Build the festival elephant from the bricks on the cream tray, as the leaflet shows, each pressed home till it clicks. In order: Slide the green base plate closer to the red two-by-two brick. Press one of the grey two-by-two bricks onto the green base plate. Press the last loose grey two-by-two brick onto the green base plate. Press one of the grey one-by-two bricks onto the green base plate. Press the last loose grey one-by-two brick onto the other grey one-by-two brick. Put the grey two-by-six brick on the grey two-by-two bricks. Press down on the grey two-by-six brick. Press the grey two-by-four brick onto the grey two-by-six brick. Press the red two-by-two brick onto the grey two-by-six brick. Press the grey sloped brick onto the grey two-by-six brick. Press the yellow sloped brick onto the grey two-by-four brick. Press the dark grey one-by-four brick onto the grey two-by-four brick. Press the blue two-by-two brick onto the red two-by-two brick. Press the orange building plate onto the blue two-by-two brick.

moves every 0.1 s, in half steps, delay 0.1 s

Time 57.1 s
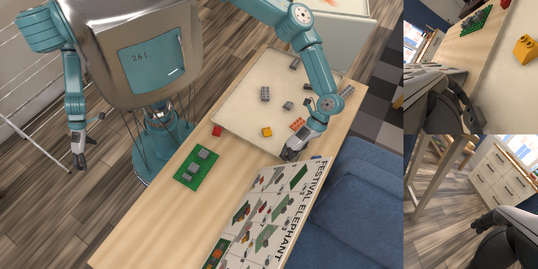C559 R379740374500600500482500402096t515488623i521606624m504606625e379647455 L575714357510598483584500554022t516479607i517428608m506456574e569638435

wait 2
Lt501497500i500503500
Lt501495500i500505500
hold
Li500505500
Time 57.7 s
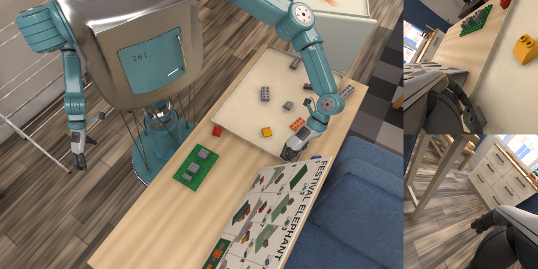C559 R379740374500600500482500402096t515488623i521606624m504606625e379647455 L575714357510598483584500554016t517475607i517431608m506456574e569637435

Lt500498500i501505500
Lt499501499i500502499
Lt500499498i501503498m500500498
Lm500500497
Lt501496499i501504499m500500497
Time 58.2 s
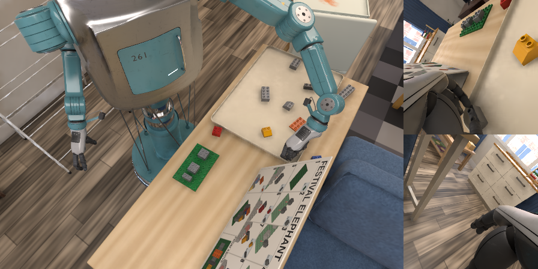C559 R379740374500600500482500402096t515488623i521606624m504606625e379647455 L575714357510598483584500554014t517475606i518435607m506456573e570637435

Li500504499m500500497
Lt500496500m500500497
Lt500496499i500506498m500500497
Lt500495498i501506498m500500497
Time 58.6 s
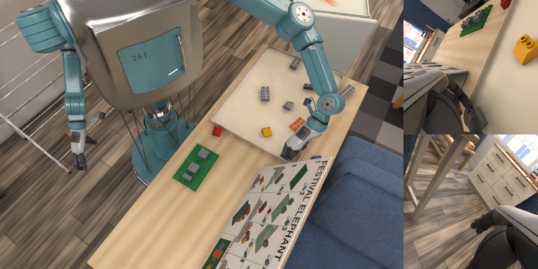C559 R379740374500600500482500402096t515488623i521606624m504606625e379647455 L575714357510598483584500554013t517473606i517435607m506456569e570637435

Lt500494498i501508498m500500497
hold
Lt501493497i501508497m500500497
L500504500501500498500
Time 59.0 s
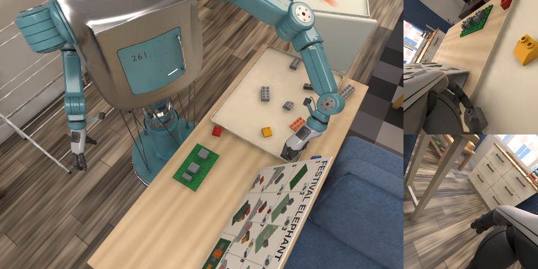C559 R379740374500600500482500402096t515488623i521606624m504606625e379647455 L575714357510598483584500554012t516473607i517435608m506456566e570637435

hold
Lm500499499
L502500501
L502494501
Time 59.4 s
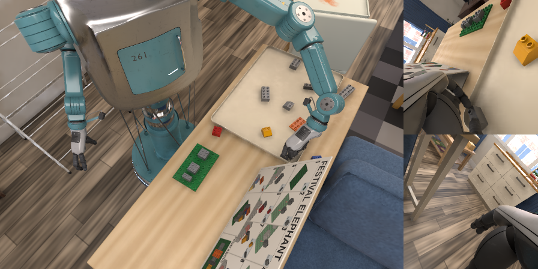C559 R379740374500600500482500402096t515488623i521606624m504606625e379647455 L575714357511598483584500554013t516473607i517435608m506456563e570637435

L502488501
L500482500
L500476500
L500470500
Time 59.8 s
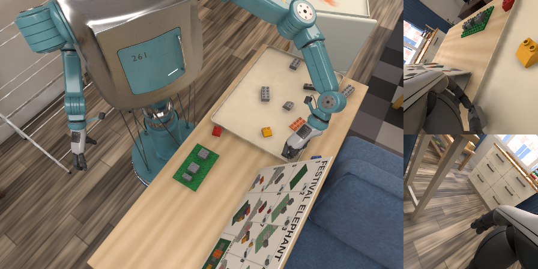C559 R379740374500600500482500402096t515488623i521606624m504606625e379647455 L575710357511598484584499554011t517472607i518436608m506455563e571635436

L500468500t500494497i501508497
L500470500
L500482500
L500492500
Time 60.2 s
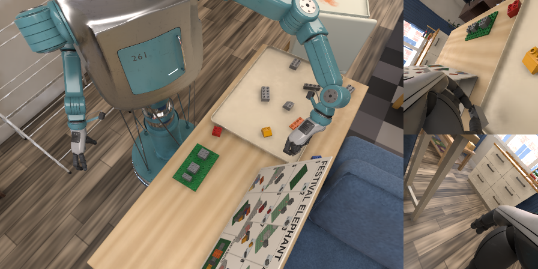C559 R379740374500600500482500402096t515488623i521606624m504606625e379647455 L575705357511598483584499554011t517472607i518436608m506455563e572633438

hold
hold
L493496504501498502500
L485496510503494503500
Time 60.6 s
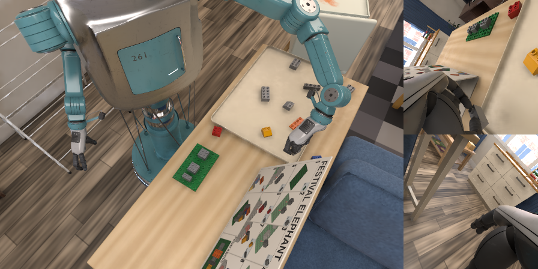C559 R379740374500600500482500402096t515488623i521606624m504606625e379647455 L575704357511598484584500554011t517472607i518436608m506455563e572632438

L483504514503494503500
L484518512503496503500
L491532508
L497538503
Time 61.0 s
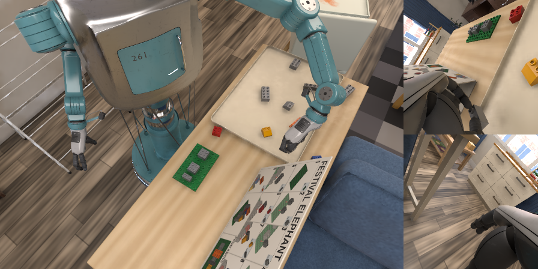C559 R379740374500600500482500402096t515488623i521606624m504606625e379647455 L571706359509599486582500557011t517472607i518436608m506455563e573632441

L500532500
L498522499
L500514500
L500510500
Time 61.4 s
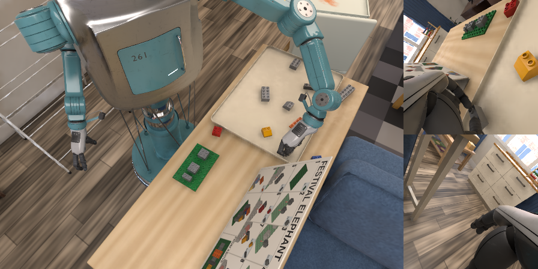C559 R379740374500600500482500402096t515488623i521606624m504606625e379647455 L571712360509599486582500557011t517472607i518436608m506455563e571636439

L500506500
hold
hold
Lt499496498i501507497
Lt500498499i501502499
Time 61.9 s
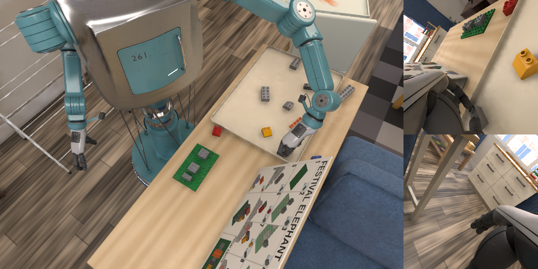C559 R379740374500600500482500402096t515488623i521606624m504606625e379647455 L571713360509599486582500557011t517472607i518436608m506455563e571637439

Lt500501500i500499500
Lt500502500
Lt500503500i499498500
L501498498t500506500i499493500m500501504
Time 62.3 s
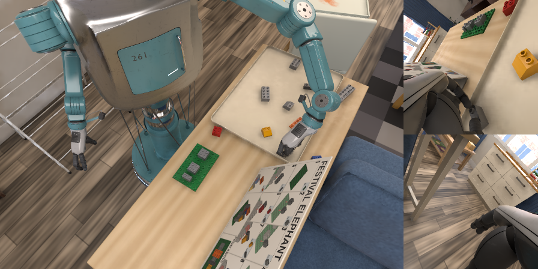C559 R379740374500600500482500402096t515488623i521606624m504606625e379647455 L571713360509599486582500557012t517472607i518435608m506455563e571637439

L501492498t499506501i499492500m500500506e502492501
L500484500t499504500m500500506e507484504
L500474500i500497499m500500506
L500466500m500501505
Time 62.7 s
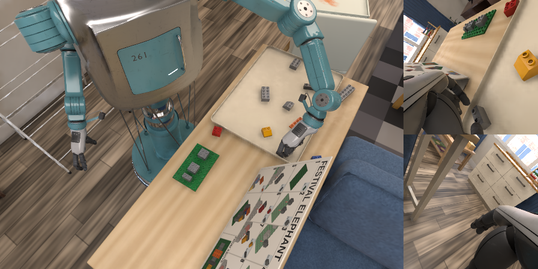C559 R379740374500600500482500402096t515488623i521606624m504606625e379647455 L571711359509599486582500557022t516479607i516428608m506456569e572635439

L500466500
L500472500
L500484500
hold
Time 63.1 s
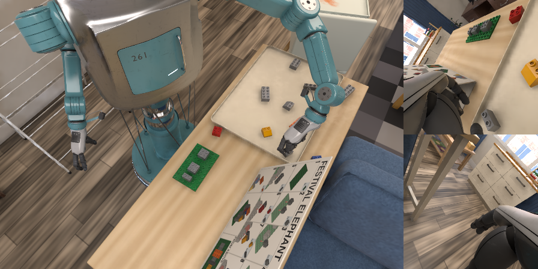C559 R379740374500600500482500402096t515488623i521606624m504606625e379647455 L571705359509599486582500557023t516479607i517427607m506457574e573632441

L500500500
Lm500500501
Li500500501
Lt501502504i500497506m500500505
Lt502510512i501487514m499498520
Lt501521516i502475515m498478541
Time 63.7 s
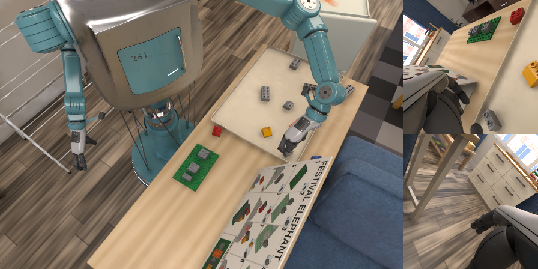C559 R379740374500600500482500402096t515488623i521606624m504606625e379647455 L571704360509599486582500557025t517481610i516424612m506457578e573631441

Lt498528511i504474508m500445543
Lt499522504i505487503m501447527
Lt499511499i505497501m502462507
Lt499504499i503498500m501483500
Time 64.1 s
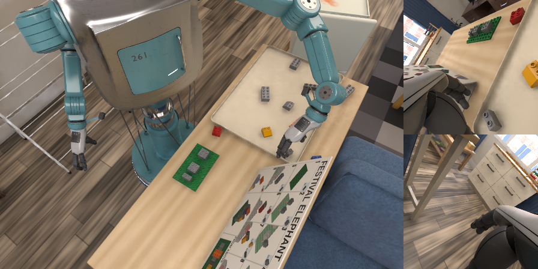C559 R379740374500600500482500402096t515488623i521606624m504606625e379647455 L571704360509599486582500557090t516508624i520396624m505411625e573631441

hold
L500500500500496500500t499493502i501503501m500503500
L501498498501474502500t500487502i501510501m500510500
L501496498503450503500t500485501i500511501m500511500
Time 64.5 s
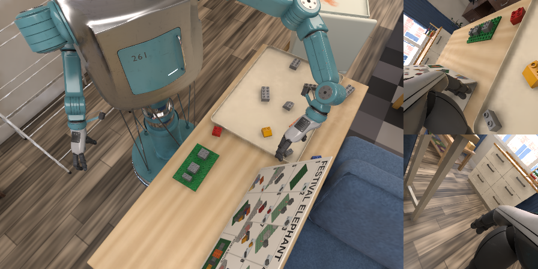C559 R379740374500600500482500402096t515488623i521606624m504606625e379647455 L571704359509599486582500558096t515511623i524395625m506396626e573631441

L500496500505436506500t500489500i500510500m500511500
L500498500505432506500t500491499i500510499m500512499e510472524
L500500500504434507500t500489500i500510500m500512500
L499498498502436507500t500488500i500510500m500512500
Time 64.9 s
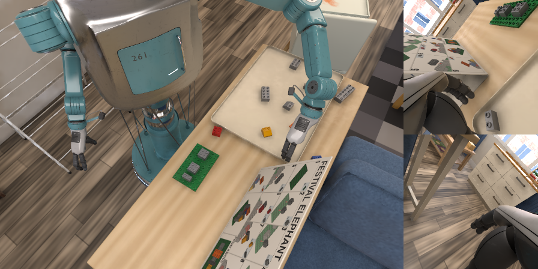C559 R379740374500600500482500402096t515488623i521606624m504606625e379647455 L571704360511599494550500586068t515494625i524411626m506411625e575628447

L498500499502436507500t500489500i500512500m500512500e499506516
L500498500500434508500t500491500i500511500m500512500
L502500501500432508500t500492500i500511500m500505500
L502498499498432506500t500498500i500506500m500505500
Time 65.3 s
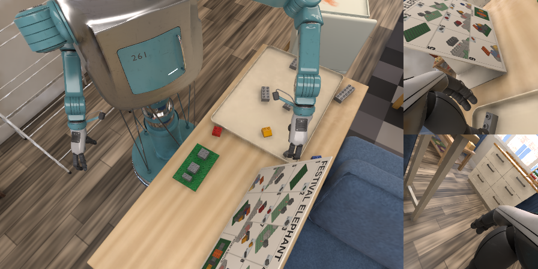C559 R379740374500600500482500402096t515488623i521606624m504606625e379647455 L571703360506600500499500600037t515479625i524427626m506428625e575628450

L502498499498432506500t500496500
L504500501496432507500t500497499i500503499
L501500502496452505500t500499500i500501500
L500500500499478502500t500499500
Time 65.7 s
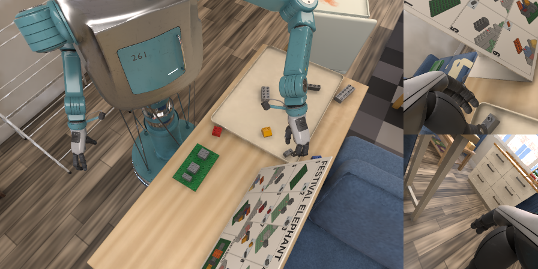C559 R379740374500600500482500402096t515488623i521606624m504606625e379647455 L571703360501600500457500590029t515475624i524432625m506431625e574633450

hold
hold
hold
hold
L499518502500502500500
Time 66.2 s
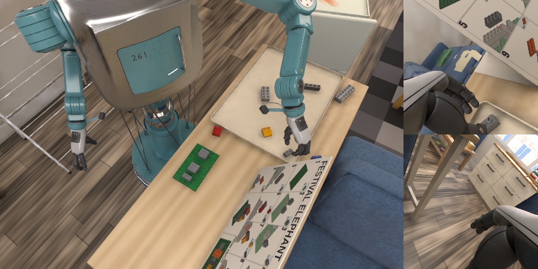C559 R379740374500600500482500402096t515488623i521606624m504606625e379647455 L571703360500600500449500586028t515475624i524432626m506432625e573634450

L499534502
L499538502
L500532500
L500524500
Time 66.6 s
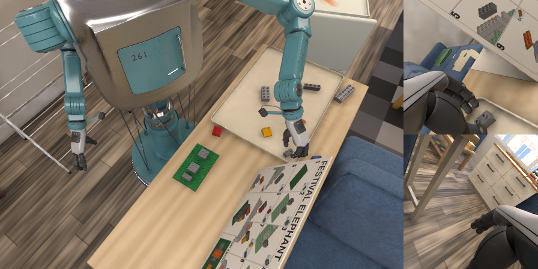C559 R379740374500600500482500402096t515488623i521606624m504606625e379647455 L571709360500600500449500586028t515475624i524432626m506432625e572636449

L500518500
hold
L500504500
L500500500
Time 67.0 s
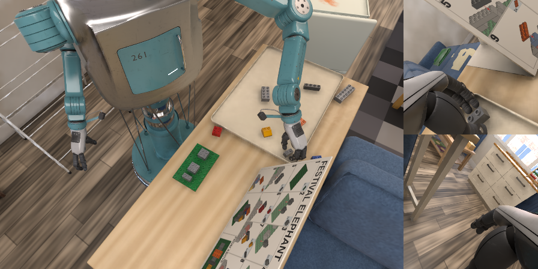C559 R379740374500600500482500402096t515488623i521606624m504606625e379647455 L571713360500600500449500586028t515475624i524432626m506432625e571638449

hold
Lt500497500i500504500m500503500
Lt500495500i500506500m500505500
Lt500495500i500506500m500505500
Lt500495500i500506500m500505500
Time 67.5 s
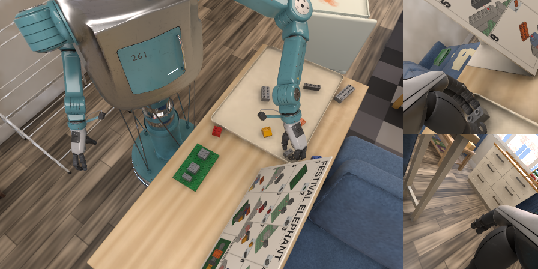C559 R379740374500600500482500402096t515488623i521606624m504606625e379647455 L571713360500600500449500586020t516471624i524436626m506435625e571638449

Lt500496500i500506500m500505500
Lt499496500i500507500m500505500
Lt499500500i500502499m500505500
L500492500t501491497i499505498m500503498
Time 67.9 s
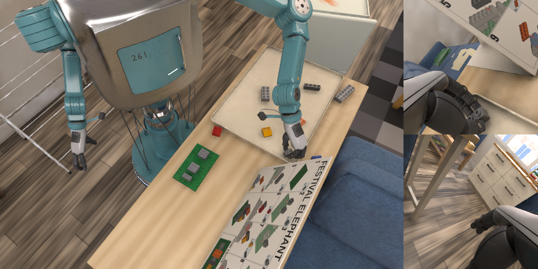C559 R379740374500600500482500402096t515488623i521606624m504606625e379647455 L571713360500600500449500586013t515469625i524441626m506440626e571638449

L500484500t502481493i498508496m500506496
L500472500t503474490i498511496m499509495e510482503
L500466500t503476491i497512495
L500462500m499510495
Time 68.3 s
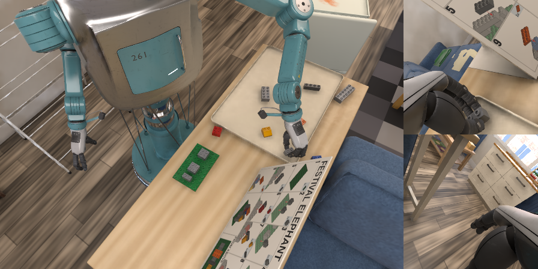C559 R379740374500600500482500402096t515488623i521606624m504606625e379647455 L571709360500600500449500586010t515466624i524442626m506441625e572636449

L500466500
L502480501
L500494500
hold
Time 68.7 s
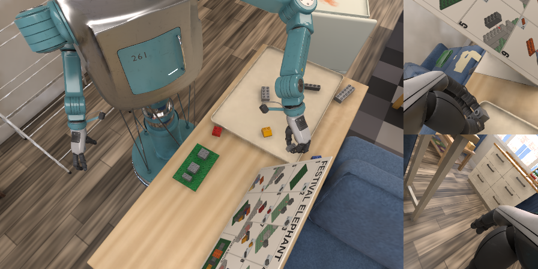C559 R379740374500600500482500402096t515488623i521606624m504606625e379647455 L571703360500600500449500586010t515466624i523442625m506441625e574633450

L500500500
L498496499
L485478496500502500500
L463460491500508500500
L426460483500520500500
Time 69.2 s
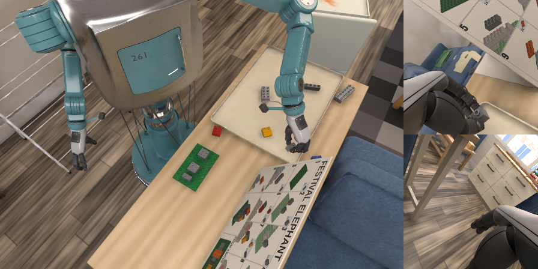C559 R379740374500600500482500402096t515488623i521606624m504606625e379647455 L570701360500600500450500586010t515466624i523442625m506441625e574633450

L391470474501532502500
L374482469501542502500e491508452
L368490468499548502500e487508444
L368494468499554502500e482510439
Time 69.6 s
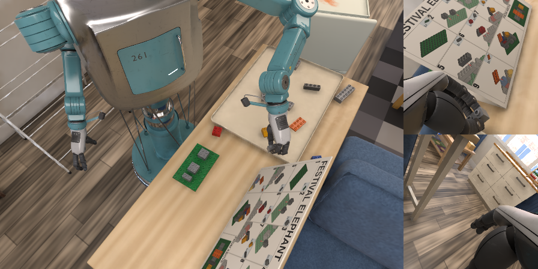C559 R379740374500600500482500402096t515488623i521606624m504606625e379647455 L546694354500600500474500596010t515466624i523442625m506441625e572634441

L367494470499556502500e478512433
L367498470501556502500e473512428
L368502468501556502500e465510421
L370502468499554502500e455508418
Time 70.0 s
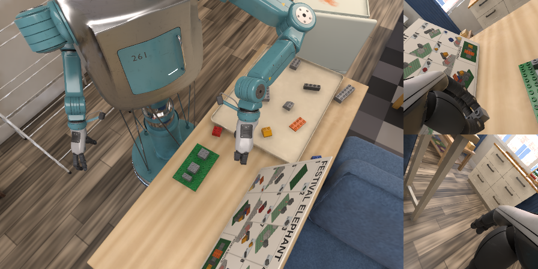C559 R379740374500600500482500402096t515488623i521606624m504606625e379647455 L521693348499600501510499600010t515466624i523442625m506441625e568636429

L370506468499550502500e447508418
L374518469499542502500e438514419
L383532472502532501500
L420546481500518500500
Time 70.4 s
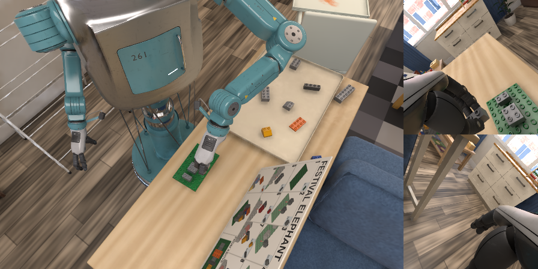C559 R379740374500600500482500402096t515488623i521606624m504606625e379647455 L493695341499600502545499589010t515466624i523442625m506441625e557638412

L459550492
L486538498
L498518499499500502500
hold
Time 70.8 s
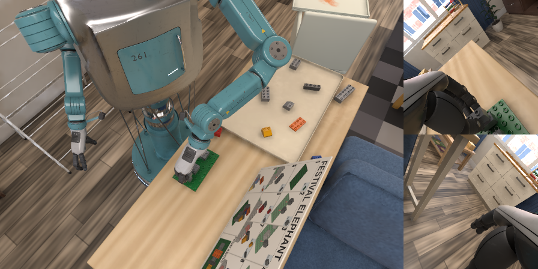C559 R379740374500600500482500402096t515488623i521606624m504606625e379647455 L482704338499600502552499586010t515466624i523442625m506441625e548644406

hold
hold
L500500500
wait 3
L498502499498500501500
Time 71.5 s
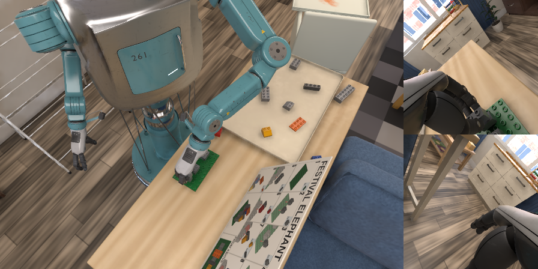C559 R379740374500600500482500402096t515488623i521606624m504606625e379647455 L482705338498600502552499585010t515466624i523442625m506441625e548644406

L496502499496500501500
L498504499
L498506499
L500508500
